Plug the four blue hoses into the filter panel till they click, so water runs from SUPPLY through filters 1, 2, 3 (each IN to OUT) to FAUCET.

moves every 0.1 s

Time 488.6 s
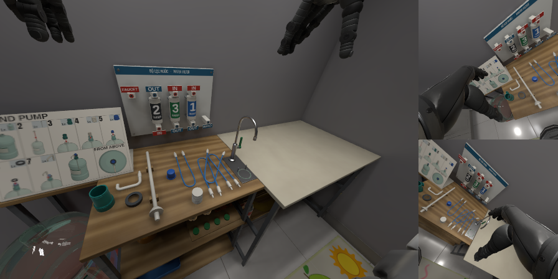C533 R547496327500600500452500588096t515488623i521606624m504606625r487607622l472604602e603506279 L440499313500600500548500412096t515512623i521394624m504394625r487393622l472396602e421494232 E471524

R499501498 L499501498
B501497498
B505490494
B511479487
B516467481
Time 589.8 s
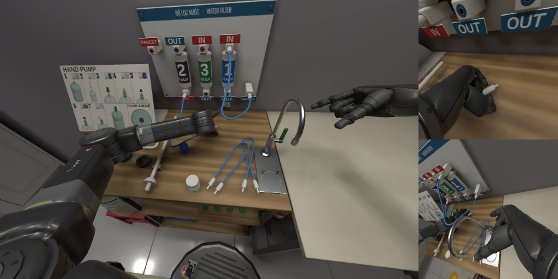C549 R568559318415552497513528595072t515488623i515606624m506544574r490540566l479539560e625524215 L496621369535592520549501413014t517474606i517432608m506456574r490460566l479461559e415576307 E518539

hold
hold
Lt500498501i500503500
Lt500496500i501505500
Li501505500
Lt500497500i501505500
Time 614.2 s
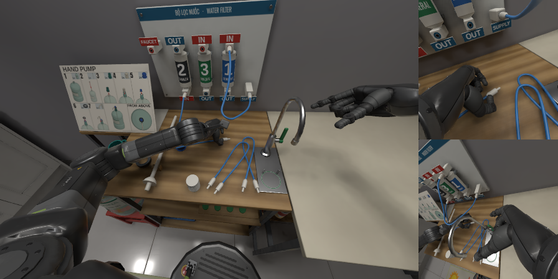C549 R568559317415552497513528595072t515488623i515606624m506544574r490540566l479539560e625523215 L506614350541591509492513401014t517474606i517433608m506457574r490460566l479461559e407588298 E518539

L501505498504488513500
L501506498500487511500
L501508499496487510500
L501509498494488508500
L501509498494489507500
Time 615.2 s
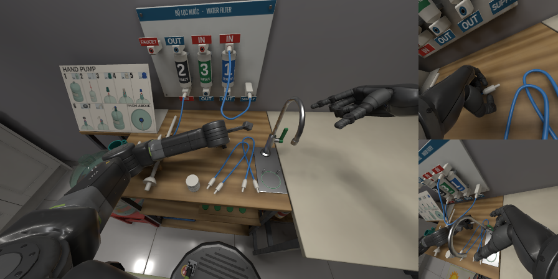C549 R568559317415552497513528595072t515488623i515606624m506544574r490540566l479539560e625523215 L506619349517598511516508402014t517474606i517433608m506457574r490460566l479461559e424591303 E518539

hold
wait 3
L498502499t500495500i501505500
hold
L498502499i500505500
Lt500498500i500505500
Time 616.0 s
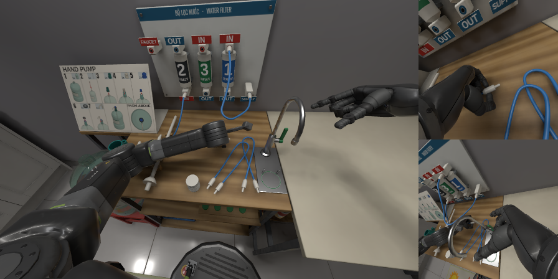C549 R568559317415552497513528595072t515488623i515606624m506544574r490540566l479539560e625524215 L506620349517598511516508402007t517469607i518438608m506457574r490460566l479461559e424591303 E518539

Li500505500
Lt500498500i501505500
Lt500499500i500501500
Lt501497498i501504498m500500499r500500499l500500499
Lt501493496i501507495m500500497r500500497l501500497
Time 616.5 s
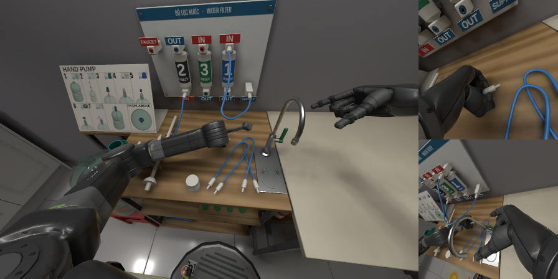C549 R568559317415552497513528595072t515488623i515606624m506544574r490540566l479539560e625524215 L506620349517598511516508402003t518468606i518442608m506457573r490460565l478461559e424591303 E518539

L499500498t501490495i502510494
L497497496500498500500m500500497r500500497l501499497
L495493492500496500500t501490496i502511495m500500497r500500497
L493485487500493500500m500500497r500500497l500500498
L491479482500491500500m500500497r500500497l500500498
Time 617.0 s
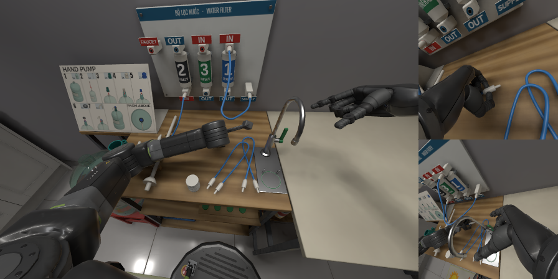C549 R568559317415552497513528595072t515488623i515606624m506544574r490540566l479539560e625523215 L504616346516598512522508403002t518467606i518443608m507456568r490460560l479460555e424591303 E518539

L491473482500490500500t501490495m500500497l500500498e511492506
L492473484500491500500m500500497r500499497l500499498e511490507
L494475489500494501500
L496483492500496501500m500499497l500499498
L497490496r500499499
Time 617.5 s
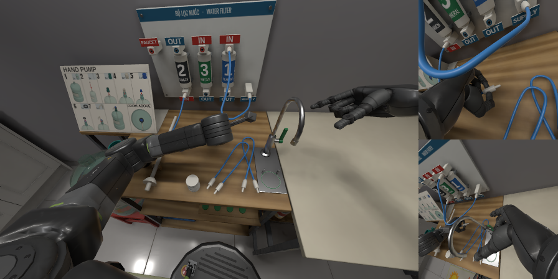C549 R568559318415552497513528595072t515488623i515606624m506544574r490540566l479539560e625524215 L502606341514598514533509406002t518466606i518443608m507456564r490459557l478459552e427587306 E518539

hold
hold
Lr499499499l500499500
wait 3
Le501493503
L500500499e497481508
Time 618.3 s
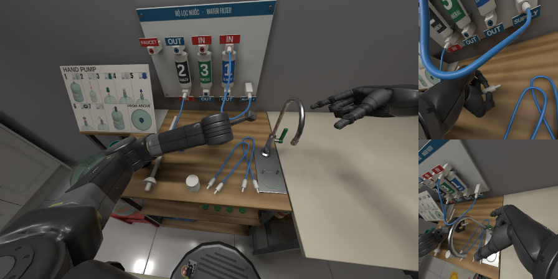C549 R568559318415552497513528595072t515488623i515606624m506544574r490540566l479539560e625524215 L501605341514598514533509406002t518466606i518443608m507455563r490458556l478458551e428586306 E518539

Le494470511
Le493465512
Le494463511
Le496464510
Le498464508
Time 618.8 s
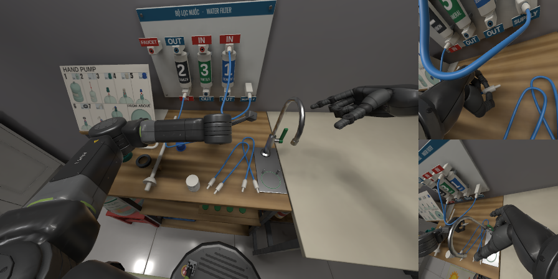C549 R568559318415552497513528595072t515488623i515606624m506544574r490540566l479539560e625523215 L502605341514598514533509406002t518466606i518443608m507455563r490458556l478458551e424571311 E518539

Le500471506
hold
L499501498499500500500
hold
hold
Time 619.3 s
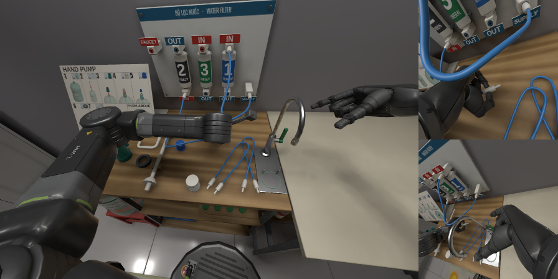C549 R568559317415552497513528595072t515488623i515606624m506544574r490540566l479539560e625524215 L502605341514598514533508406002t518466606i518443608m507455563r490458556l478458551e423563312 E518539

L495494498498498497500
L491487498496495494500t502484492i504516490
L487481498493491490500t503479487i505521485
L487480499491487487500t503478487r500499500
L488478500489484484500t503477486i505522485
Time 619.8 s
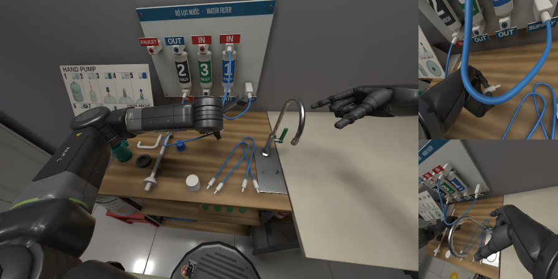C549 R568559317415552497513528595072t515488623i515606624m506544574r490540566l479539560e625524215 L498598341526596507545495411001t518466606i518443608m507455563r490457556l478458551e418562311 E518539

L489478503487482482500i505522484
L491479505486482481500
L492480507486482481500
L495481508487482481500e495501498
L497482510487482481500
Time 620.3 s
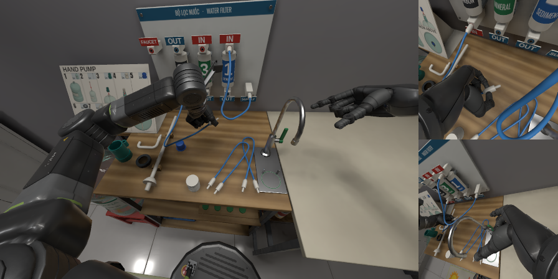C549 R568559317415552497513528595072t515488623i515606624m506544574r490540566l479539560e625524215 L496588344553585499561461431001t517466606i519443608m507455563r490457556l478458551e412562309 E518539

L499483512486482481500
L501485513486482481500
L503487514486481481500
L506490514487481481500
L509494514487482481500
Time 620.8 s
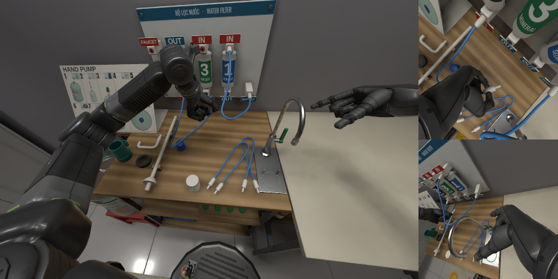C549 R568559317415552497513528595072t515488623i515606624m506544574r490540566l479539560e625524215 L498581351576565503561430462001t517466606i519443608m507455563r490457556l478458551e411564308 E518539

L512496514487482481500
L516500515487482481500
L519502516487482481500
L520505517487482482500
L519506518488483483500e520513503
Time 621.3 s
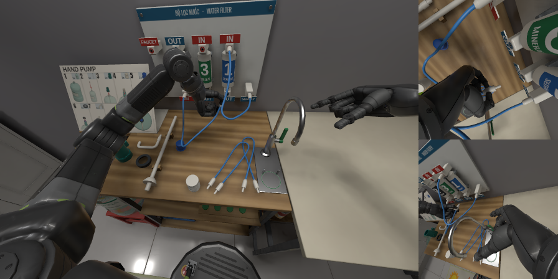C549 R568559317415552497513528595072t515488623i515606624m506544574r490540566l479539560e625524215 L507580359590541516543410495001t517466606i519443608m507455563r490457556l478458551e415570308 E518539

L518507519491486486500e521510504
L516507520494490489500
L512506519497495494500
L507504517
L503502510
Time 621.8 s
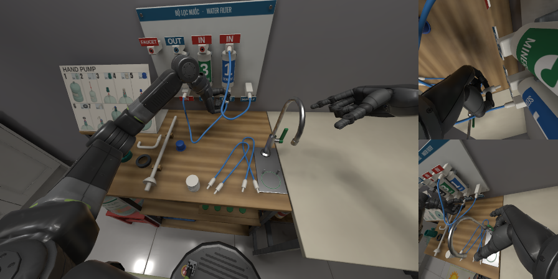C549 R568559317415552497513528595072t515488623i515606624m506544574r490540566l479539560e625524215 L513582369592532523531405506001t517466606i519443608m507455563r490457556l478458551e421573310 E518539

hold
hold
hold
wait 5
L499499501501499500500
L500499504502498499500
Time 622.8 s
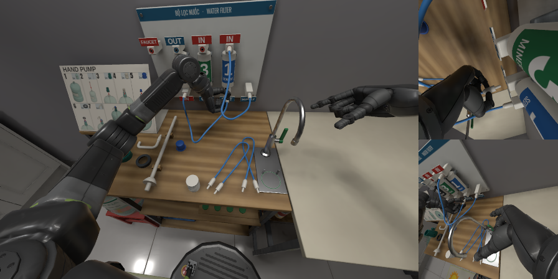C549 R568559317415552497513528595072t515488623i515606624m506544574r490540566l479539560e625524215 L513582370592532524531405505001t517466606i519443608m507455563r490457556l478458551e422573310 E518539

L500499507504498499500
L501500507504498499500
L500500507
L500500506501499500500
L499500506
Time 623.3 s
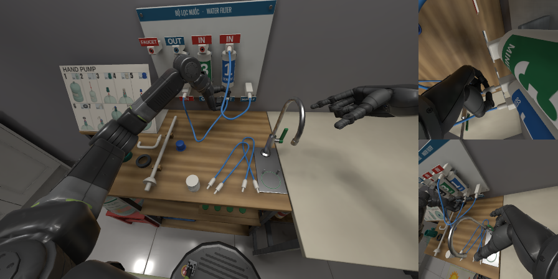C549 R568559317415552497513528595072t515488623i515606624m506544574r490540566l479539560e625524215 L514582374591530527530405502001t517466606i519443608m507455563r490457556l478458551e423573310 E518539

L499501505
L499501505
L500500505501499499500
L500500505
hold
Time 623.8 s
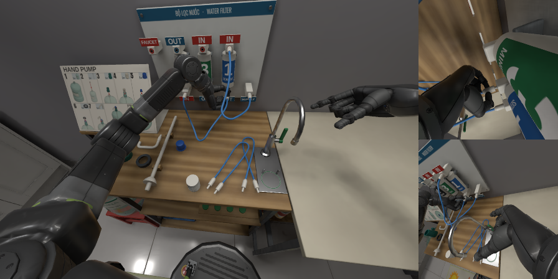C549 R568559318415552497513528595072t515488623i515606624m506544574r490540566l479539560e625524215 L514582376591529528530405502001t516466606i519443608m507455563r490457556l478458551e424573311 E518539

hold
hold
Lt506477486
hold
hold
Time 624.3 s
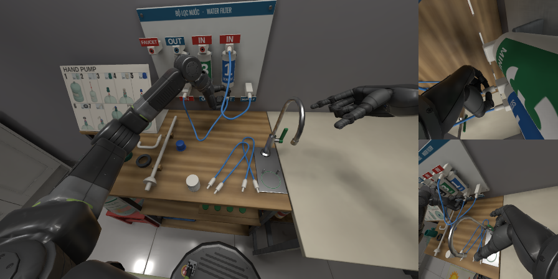C549 R568559318415552497513528595072t515488623i515606624m506544574r490540566l479539560e625524216 L514582376591529528530405502001t517466606i519443608m507455563r490457556l478458551e424573311 E518539

L499500501500500500500t503488494i503512493
Lt499500500i500501500
L499500500t500501500i500499500
L499500500t500502500i500499500
Lt501503500i500499499
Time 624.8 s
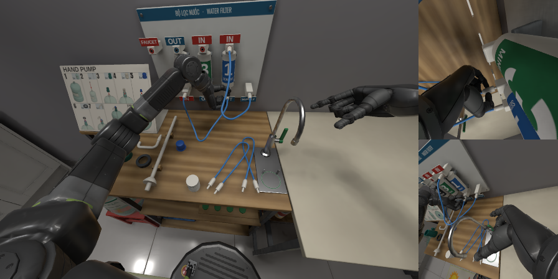C549 R568559318415552497513528595072t515488623i515606624m506544574r490540566l479539560e625524215 L514582377591530528530405502005t516468606i518440609m507455563r490457556l478458551e424572311 E518539

Lt500503500i500499499
Lt500504500i500497499
Lt500501500
L499500497t500499500
L499500496t501498500i500499500m500501504r500502503l501502502
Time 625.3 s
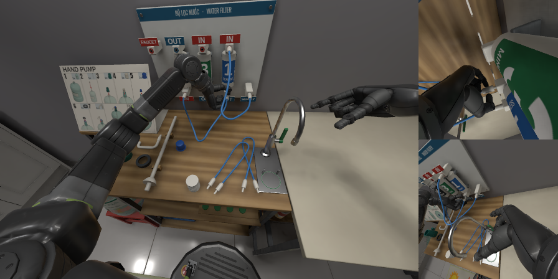C549 R568559317415552497513528595072t515488623i515606624m506544574r490540566l479539560e625524215 L514582377591529528530405502008t516470606i518437608m507455563r490457556l478458551e424572311 E518539

L499501494m500501507r500503504l500501503
L499501490m500501507r500502507l501502505
L499501489t501500500m500500506l500500504
L499500490m500500504r500500504l500501502
L499500493l500500503
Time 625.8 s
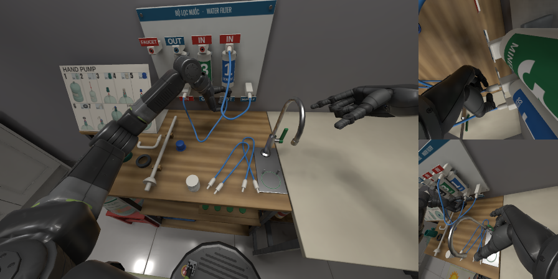C549 R568559317415552497513528595072t515488623i515606624m506544574r490540566l479539560e625524215 L514582373591530528530405502007t517469606i518437608m507457573r490460564l478460557e423573310 E518539

Lm500500502r500500502l500500503
Ll501500504
Ll501501503
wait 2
Lt500496500i500504500l500500499
L499500499500500500500t500495500i500505500
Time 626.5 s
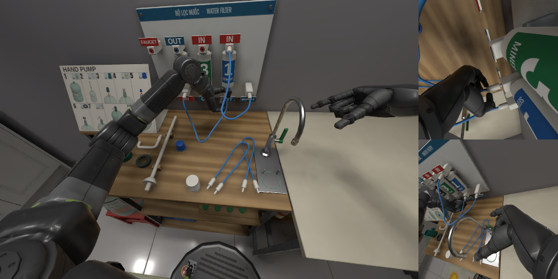C549 R568559317415552497513528595072t515488623i515606624m506544574r490540566l479539560e625524215 L514582373591530528530405502004t518467606i518439608m507457574r490460566l479461561e423574310 E518539

Li500505500
Li501505500l500500499
Lt500502499i500501499
Lt501495496i502508495m500500498r500500498l500500498
Lt501489494i502512493m500500497r500500497l501500497
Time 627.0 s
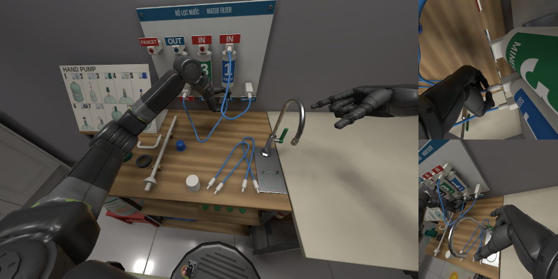C549 R568559317415552497513528595072t515488623i515606624m506544574r490540566l479539560e625524215 L514582373591530528530405502000t518465605i519443607m507457573r490460565l479461559e423573310 E518539

Lt502487494i503513493m500500497r500500497
Lt502487493m500500497r500500497l501499497
Lt502486492i503513492m500500497r500500497
Lt502484491i503515491m500500497r500500497l500500498
Lt503482490i504517490m500500497r500500497l500500498
Lt503480488i504519488m500500497l500500498
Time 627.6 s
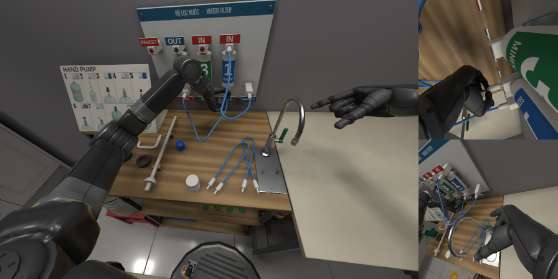C549 R568559317415552497513528595072t515488623i515606624m506544574r490540566l479539560e625524215 L514582373591530528530405502000t517464606i519445607m507457568r490460560l479460554e423573310 E518539

L498499502t504478485i505521485m500500497r500499498l500499498
L498499505m500500497r500499498l500499498
L498498509501499499500t504477485m500499498
L498498511m500499498r500499499l500499499
L498497513502498499500
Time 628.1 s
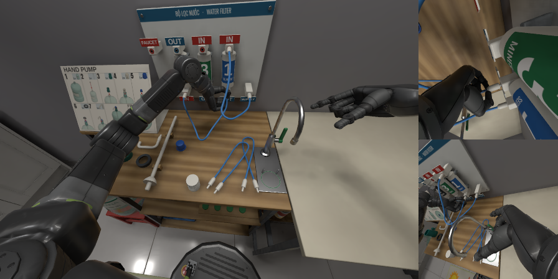C549 R568559318415552497513528595072t515488623i515606624m506544574r490540566l479539560e625524216 L514582374592529527530405502000t517463606i519445607m507456564r490459557l478459552e424573311 E518539

L497497514
L498497511t504478485m500499500r499499499
L497496510
L497496510
hold
hold
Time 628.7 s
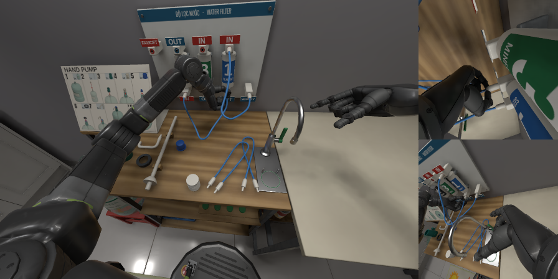C549 R568559318415552497513528595072t515488623i515606624m506544574r490540566l479539560e625524217 L515582376591529529530405502000t516462606i519443608m507455563r490458556l478459551e425573312 E518539

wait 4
L497498506501500500500t505480486i505522485r500499500
L497499502500501500500t504489493i503512492m500501503r500500502l500500501
L497500500t502506499i500495498m499502507r500502506l501501503
L497501498t500514501i498485500m499501507r500501505l501502505
L497501497500501500500t500515502i498484501m500500504r500501507
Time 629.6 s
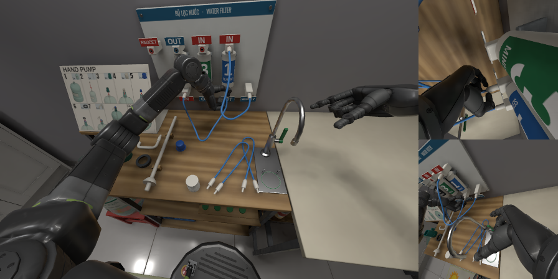C549 R568559318415552496513528595072t515488623i515606624m506544574r490540566l479539560e625524215 L514582375591530529530405502011t516471606i517434607m506456570r490459562l479460555e424573310 E518539

L498500494t500512501m500500502l500501503
L496498493t501504500i500497500m500500504r500501503l500500503
L492497493i500501500l500500504
L488497491t500499500r500500501l501500504
L483496490l501500501
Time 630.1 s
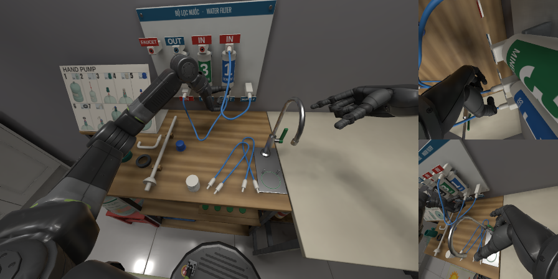C549 R568559317415552497513528595072t515488623i515606624m506544574r490540566l479539560e625524215 L512582373591530528530405502021t517478606i517428608m506456574r490460566l479461560e421573310 E518539

L478494487e488497497
L474492486502502501500l500500499
L473492483509506502500
L475494481517512504500
L478495478523516507500
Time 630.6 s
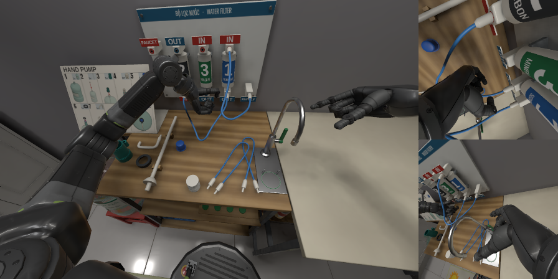C549 R568559318415552497513528595072t515488623i515606624m506544574r490540566l479539560e625524215 L500578365593530523533407486020t517478606i517429608m506456574r490460566l479461560e409573305 E518539

L481495477526518509500
L485496476526518511500
L487497475527518512500
L490498475526518514500
L491499476526518515500
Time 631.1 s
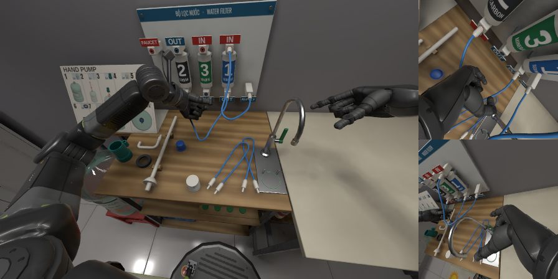C549 R568559318415552497513528595072t515488623i515606624m506544574r490540566l479539560e625524215 L494577354591541511539430440020t517478606i517429608m506456574r490460566l479461560e396572298 E518539

L493500476525518516500
L494501476524517517500
L495501476523517519500
L495502477522517520500
L497504478521517521500
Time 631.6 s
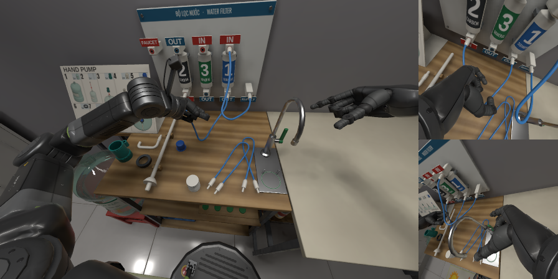C549 R568559318415552497513528595072t515488623i515606624m506544574r490540566l479539560e625524216 L491579344577564507533470410020t517478606i517429608m506456574r490460566l479461560e391569294 E518539

L498505479519517522500e504494505
L499507479518517523500
L501508480517518524500
L502512481515518525500
L503513482513518526500
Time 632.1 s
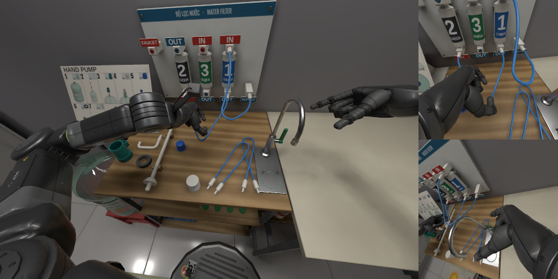C549 R568559318415552497513528595072t515488623i515606624m506544574r490540566l479539560e625524216 L491583335550586509510505401020t517478606i517429608m506456574r490460566l479461560e392566296 E518539

L504516483511519526500
L505517484510520527500
L506519485507521527500
L507519486505521527500e525495517
L508519487502522526500
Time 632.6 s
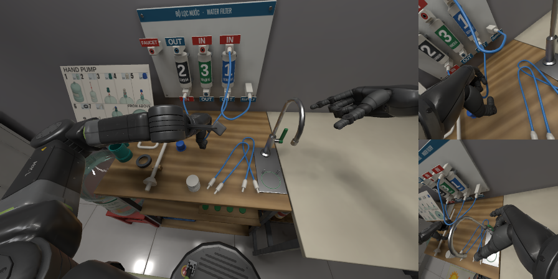C549 R568559318415552497513528595072t515488623i515606624m506544574r490540566l479539560e625524216 L492591329516598511476514404020t517478606i517429608m506456574r490460566l479461560e399565302 E518539

L508519487500523525500
L507518487498524524500
L507517486497525523500
L506514486495526522500
L506512486493526521500
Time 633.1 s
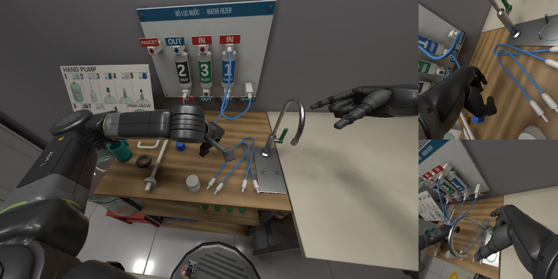C549 R568559318415552497513528595072t515488623i515606624m506544574r490540566l479539560e625524215 L494599324481598509439495421020t517478606i517429608m506456574r490460566l479461560e409561308 E518539

L506510485491527519500
L506509485490528517500
L505507484489528515500
L504505484488529514500e519496507
L504504483487529513500e519496507
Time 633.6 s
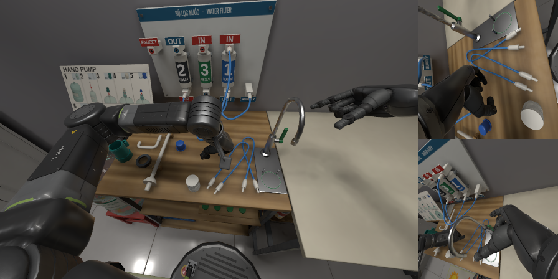C549 R568559318415552497513528595072t515488623i515606624m506544574r490540566l479539560e625524215 L496602317457590507417464458020t517478606i517429608m506456574r490460566l479461560e418559311 E518539

L504503484486529511500
L504502483485529509500
L503501483484529507500
L502501483484529506500
L503501483483530505500
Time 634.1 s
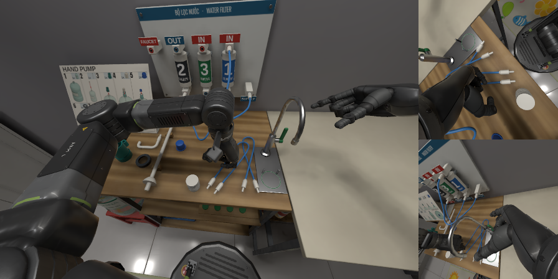C549 R568559317415552497513528595072t515488623i515606624m506544574r490540566l479539560e625523215 L497603309448585509417447515020t517478606i517429608m506456574r490460566l479461560e425558313 E518539

L503501484483530504500
L502501484482530502500
L502502484482529501500
L501503484481528499500
L502505485480528498500
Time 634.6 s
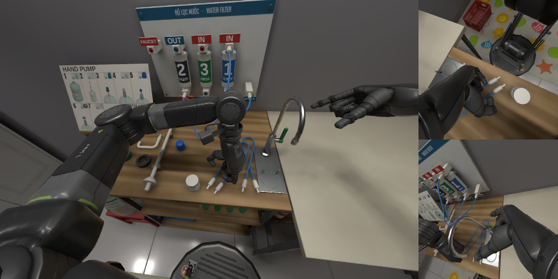C549 R568559317415552497513528595072t515488623i515606624m506544574r490540566l479539560e625523215 L499603302451587509437458565020t517478606i517429608m506456574r490460566l479461560e432563314 E518539

L501507486480527497500e518509500
L501509486480526496500e518504500
L501511488481524496500e517505500
L500513490483521496500e517508499
L500515493486518496500e516507500
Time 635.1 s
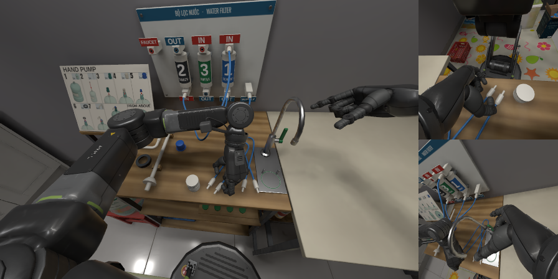C549 R568559318415552497513528595072t515488623i515606624m506544574r490540566l479539560e625524215 L500608297458591499467486593020t517478606i517429608m506456574r490460566l479461560e438566314 E518539

L499515496490512497500e512506499
L499516497494507498500
L498512498
hold
hold
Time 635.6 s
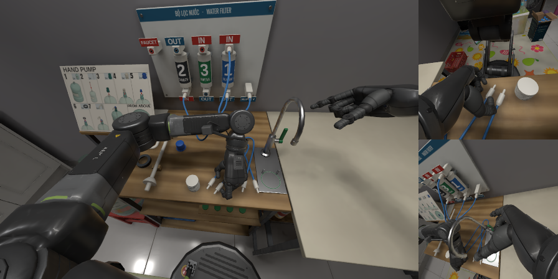C549 R568559318415552497513528595072t515488623i515606624m506544574r490540566l479539560e625524215 L500613296460592496476493597020t517478606i517429608m506456574r490460566l479461560e440568314 E518539

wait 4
L498507499500501498500
L498514498501502498500
L498518498501502498500
L498517498
L499514499
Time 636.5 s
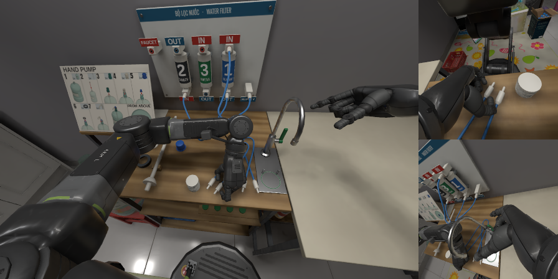C549 R568559318415552497513528595072t515488623i515606624m506544574r490540566l479539560e625524215 L500619296462592498477493597020t517478606i517429608m506456574r490460566l479461560e439571313 E518539

L499510499
L499505499
hold
hold
hold
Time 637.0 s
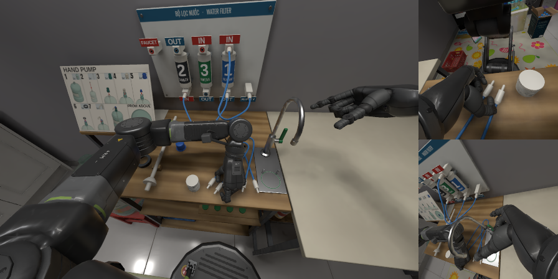C549 R568559318415552497513528595072t515488623i515606624m506544574r490540566l479539560e625524216 L500621296462593498477493597020t517478606i517429607m506456574r490460566l479461560e439572313 E518539

L499502500499493499500t500495500i500504501
L499502501498486499500
L499503501498480499500i500505501
L499503500498479499500i501505500e486504498
L499503500497478499500t501497500i501505500
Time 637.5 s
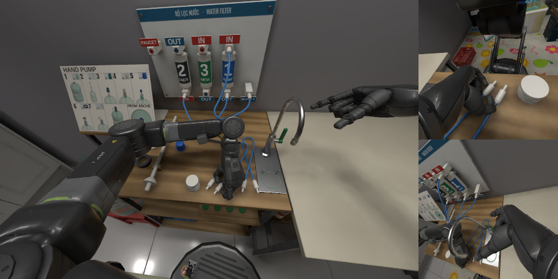C549 R568559318415552497513528595072t515488623i515606624m506544574r490540566l479539560e625524216 L501621296465593488458495591014t516474607i517435608m506456574r490460566l479461560e434573312 E518539

L498503500497478498500t501497500i501505500
L498503500497479498500t501496500i500505500
L498503500497482499500t501496500i500505500
L498503499498486499500t501496500i500505500
L498503498498491499500t501496500i501505500
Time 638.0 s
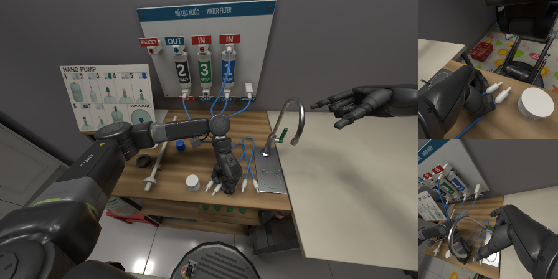C549 R568559318415552497513528595072t515488623i515606624m506544574r490540566l479539560e625524215 L501621296472593476433499574006t516470607i518442608m506456574r490460566l479461560e425574310 E518539

L497500497t501495500i501505500
L498496498499498500500t501498500i500501499
L498488498t501495498i501505497m500500499r500500499l500500499
L499482498t502490495i502510494m500500497r500500497l501500497
L499478498t501488494i502512493e506490504
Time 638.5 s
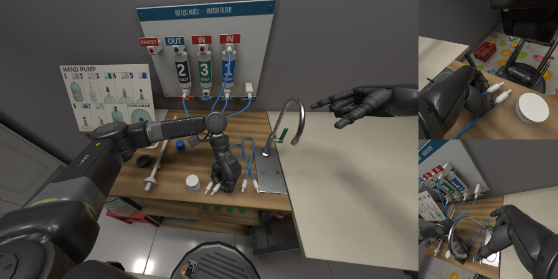C549 R568559317415552497513528595072t515488623i515606624m506544574r490540566l479539560e625524215 L501617296473593474430500572002t518467607i519444608m506456573r490460565l479461559e423573310 E518539

L499479499m500500497r500500497l501500497e506490504
L499483499m500500497r500500497e507492503
L499488499i500512493m500500497r500500497l500500498
Lm500500497r500500497l500500498
L499498499
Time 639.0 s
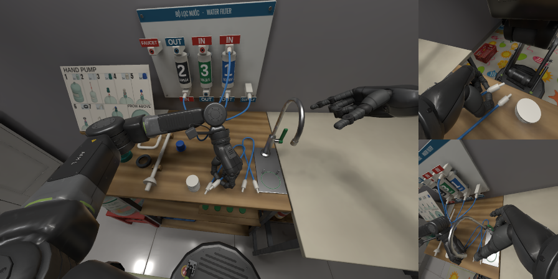C549 R568559318415552497513528595072t515488623i515606624m506544574r490540566l479539560e625524215 L501610296473593474430500572001t517467607i519445608m506456568r490460560l479461555e423570311 E518539

Lt502488493i503512493m500500497r500499497l501499498
hold
Lm500500497l500499498
hold
Lm500499498r500499499l500499498
hold
